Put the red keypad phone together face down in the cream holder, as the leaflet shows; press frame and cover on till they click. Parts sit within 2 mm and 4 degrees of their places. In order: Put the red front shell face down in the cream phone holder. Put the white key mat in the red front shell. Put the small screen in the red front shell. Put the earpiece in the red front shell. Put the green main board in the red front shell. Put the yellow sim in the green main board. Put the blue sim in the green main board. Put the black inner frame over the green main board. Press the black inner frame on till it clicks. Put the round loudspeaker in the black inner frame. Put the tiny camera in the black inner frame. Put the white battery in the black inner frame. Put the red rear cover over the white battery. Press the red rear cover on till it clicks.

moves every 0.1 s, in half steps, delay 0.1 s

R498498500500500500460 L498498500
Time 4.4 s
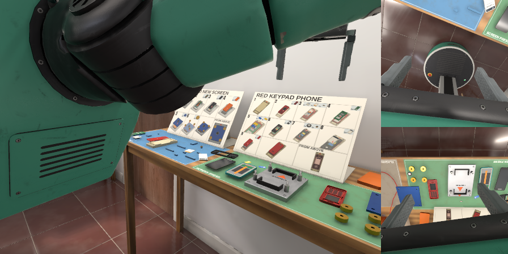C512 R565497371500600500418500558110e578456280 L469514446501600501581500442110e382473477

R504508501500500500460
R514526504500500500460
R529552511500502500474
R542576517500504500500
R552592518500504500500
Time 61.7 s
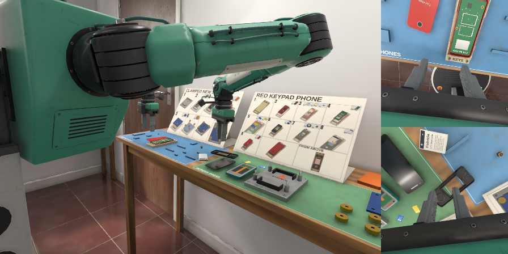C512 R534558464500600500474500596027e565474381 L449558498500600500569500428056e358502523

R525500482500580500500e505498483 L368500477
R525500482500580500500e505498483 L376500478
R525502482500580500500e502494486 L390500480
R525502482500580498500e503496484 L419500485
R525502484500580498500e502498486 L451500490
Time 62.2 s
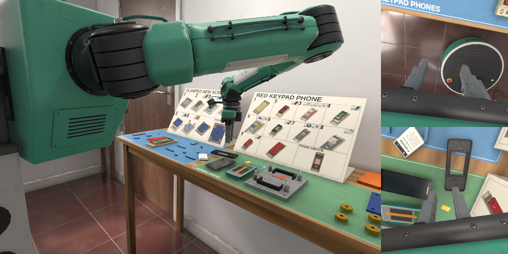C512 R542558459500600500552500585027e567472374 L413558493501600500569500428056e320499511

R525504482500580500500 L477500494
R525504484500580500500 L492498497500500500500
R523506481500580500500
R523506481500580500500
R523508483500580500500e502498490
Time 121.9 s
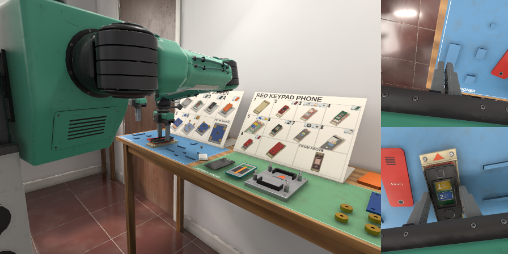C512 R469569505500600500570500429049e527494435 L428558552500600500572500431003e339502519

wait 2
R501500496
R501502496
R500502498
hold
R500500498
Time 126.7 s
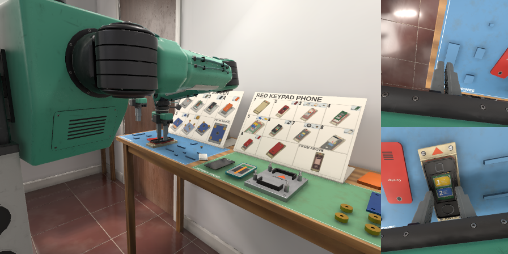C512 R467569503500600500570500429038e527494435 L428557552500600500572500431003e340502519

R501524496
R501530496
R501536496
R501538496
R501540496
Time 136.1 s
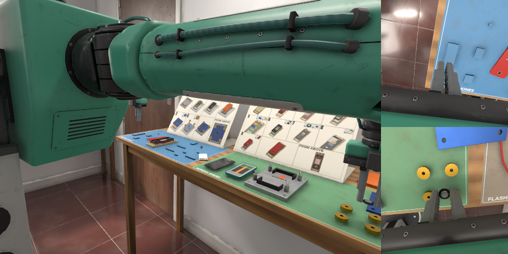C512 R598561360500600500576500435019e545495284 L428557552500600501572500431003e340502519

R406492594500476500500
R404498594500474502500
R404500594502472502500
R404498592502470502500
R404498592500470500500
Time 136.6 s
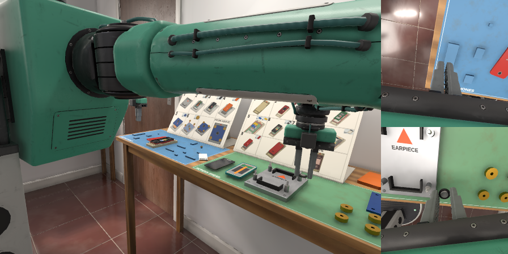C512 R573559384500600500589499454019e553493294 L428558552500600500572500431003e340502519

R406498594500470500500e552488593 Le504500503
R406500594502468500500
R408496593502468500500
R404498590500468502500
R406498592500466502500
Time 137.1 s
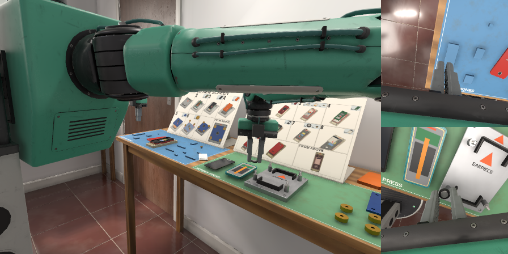C512 R549559409501600500598499482019e565491319 L428557552500600500572500431003e340502519

R406498594502466502500e524486642
R406498592502468500500e513484646
R404498590502468500500
R404498592502466500500
R406498592500468500500
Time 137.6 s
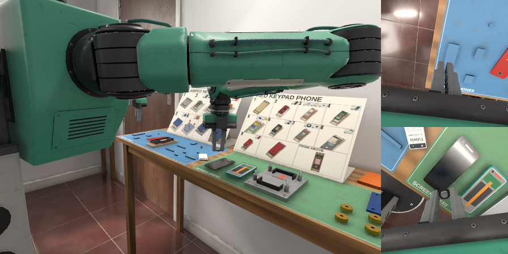C512 R524559434500600500599500512019e571488356 L428558552500600500572500431003e340501519

R408498593500468500500e471498639
R408500591502468502500e458498635
R406498590502470502500e451500628
R406496590502472500500
R408498591502472500500
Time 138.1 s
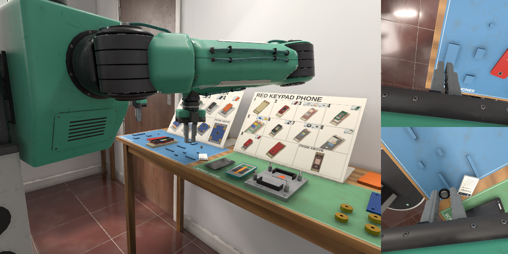C512 R499559459500600499591500541019e562487394 L428558552500600500572500431003e340502519

R408500591502474500500
R408500591502474500500
R408500591502476500500
R415510586502480500500
R425524577502482500500e418516572
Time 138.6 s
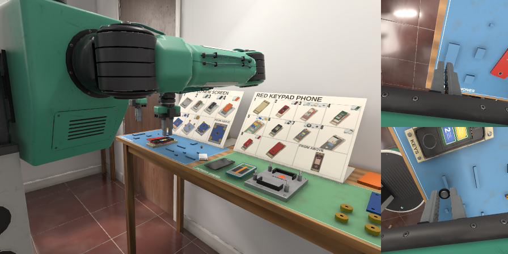C512 R473559484500600499578500562019e541490423 L428558552500600500572500431003e340502519

R444532556502486500500e435520552
R473532528502492500500
R495524507
hold
hold
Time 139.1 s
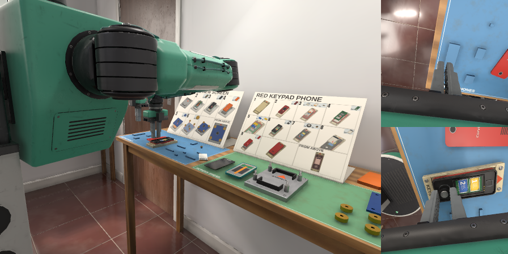C512 R461566497500600500571500570019e528494434 L428558552500600500572500431003e340502519

hold
hold
hold
hold
R505500495
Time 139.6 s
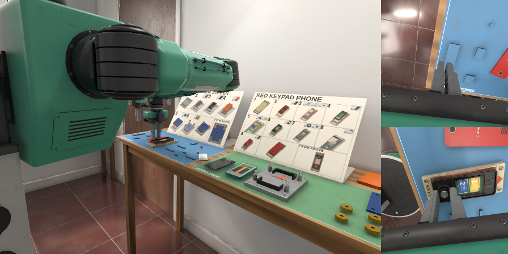C512 R461567497500600500572500570019e528494434 L428558552500600500572500431003e340502519

hold
hold
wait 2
R499500496
R499504496
R501508496
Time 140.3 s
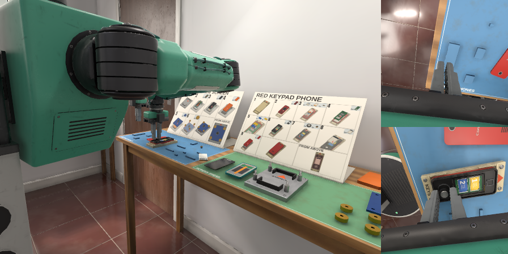C512 R461567497500600500572500570019e528495434 L428558552500600500572500431003e340502519

R500508498
R500506498
hold
R500500498
R500500498
hold
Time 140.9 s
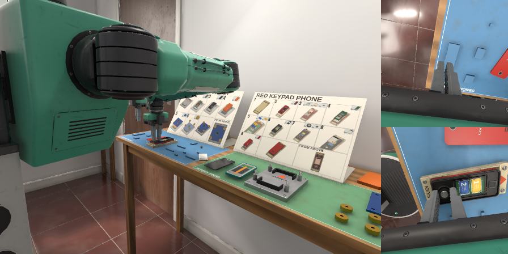C512 R461569497500600500572500570019e528496434 L428558552500600500572500431003e340502519

R501500496
R501502496
hold
R500498498
hold
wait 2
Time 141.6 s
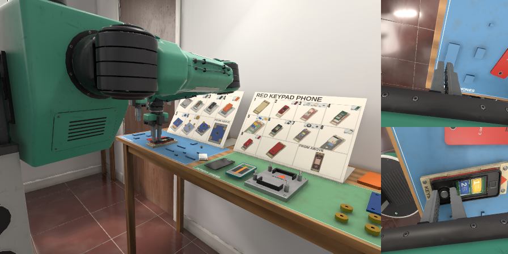C512 R461570496500600500572500570019e528496434 L428558552500600500572500431003e340502519

hold
hold
R500498498500500500506
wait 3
R503496496
R511482496500504500500
R525466494500512500500
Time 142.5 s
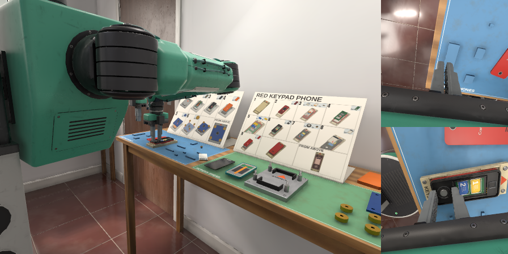C512 R462569496500600500572500570025e529495434 L428558552500600500572500431003e340502519

R560466490500538500500
R592478484500564500500
R602488484500580500500
R596494485500584500500
R589496486500584500500
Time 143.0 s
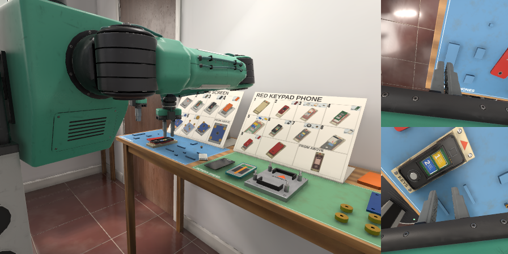C512 R481563494500600500596500527025e542492422 L428558552500600500572500431003e340502519

R587498486500584498500
R588500484500584498500
R590506484500582500500
R592516484500578500500e531506460
R585524485500568500500e526508466
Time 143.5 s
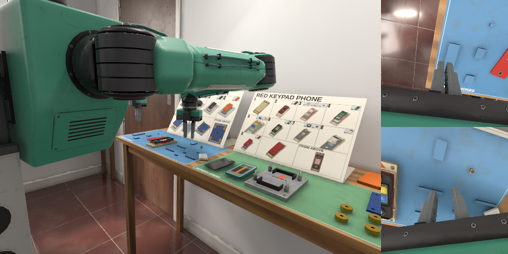C512 R502564491500600500591500458025e550492412 L428558552500600500572500431003e339502519

R554530491500546500500
R523530494500522500500
R505518497500508498500
hold
hold
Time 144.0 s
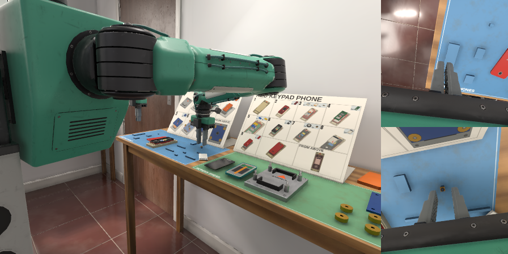C512 R515571489500600500570500428025e554495407 L428558552500600500572500431003e339502519

R500498498
R500500498500500500496
R498502500
R496506499
R498508500500498500500
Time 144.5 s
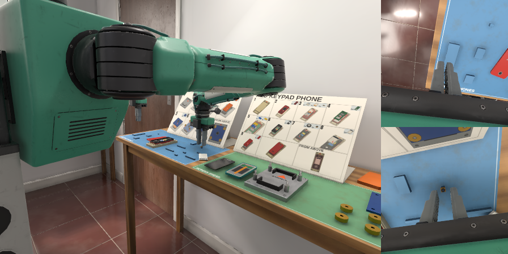C512 R514572489500600500570500428021e554495408 L428558552500600500572500431003e339502519

R500510498
R500510498
R500510498
R500508498
R500508498
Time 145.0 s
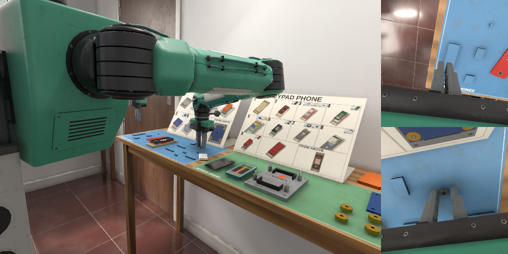C512 R514574490500600500570500429021e554496408 L428558552500600500572500431003e339502519

R500510498
R500510498
R500498498
hold
hold
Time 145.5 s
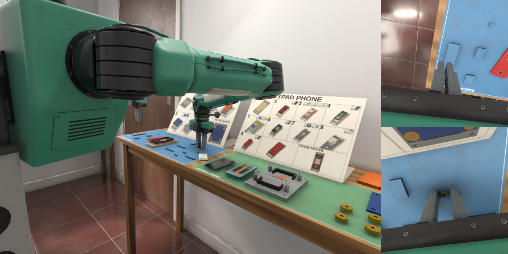C512 R514575490500600500570500429021e553497408 L428558552500600500572500431003e339502519

hold
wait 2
R499490496
R499484496
hold
hold
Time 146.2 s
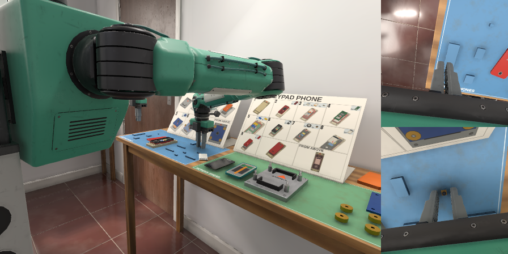C512 R514574490500600500570500429021e554496408 L428558552500600500572500431003e339502519

R500498498
hold
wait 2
R500498498500500500487
hold
hold
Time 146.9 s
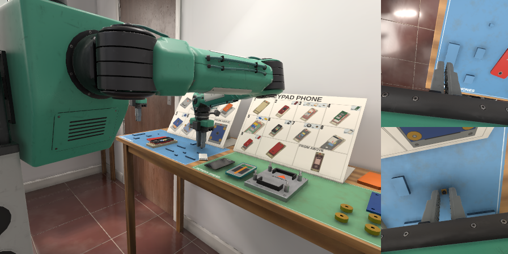C512 R514574490500600500570500429008e554496408 L428558552500600500572500431003e339502519

R500500498500500500497
R500490498
R498472498
R478456509
R447452526
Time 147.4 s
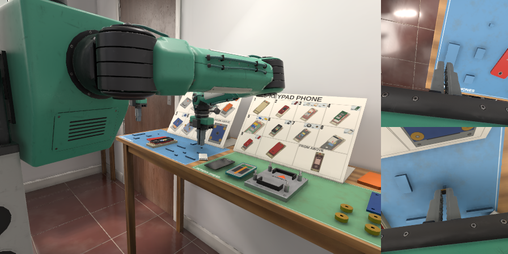C512 R513569490500600500570500429007e553494409 L428558552500600500572500431003e339502519

R423460540
R409476546
R405490547
R405496547
R410500544
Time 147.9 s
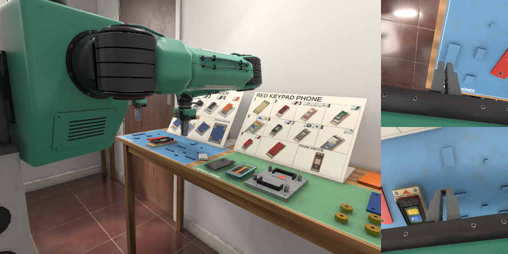C512 R492563502501600499570499429007e542492422 L428558552500600500572500431003e339502519

R416506541
R436514530
R463518516
R487514506
R498506500
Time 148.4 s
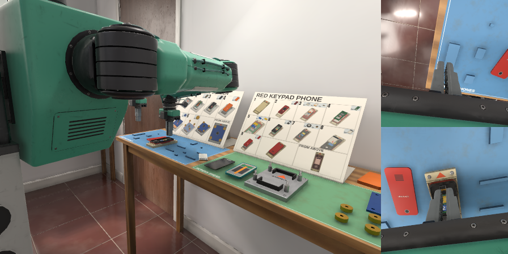C512 R475567510501600499570499429007e527496435 L428558552500600500572500431003e340502519

hold
hold
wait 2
R498502498
R499506496
R499508496
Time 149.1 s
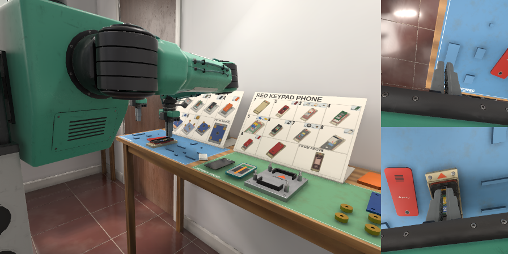C512 R475567510500600500570499429007e527496435 L428558552500600500572500431003e340502519

R500506498
R500504498
R500502498
hold
R501500496
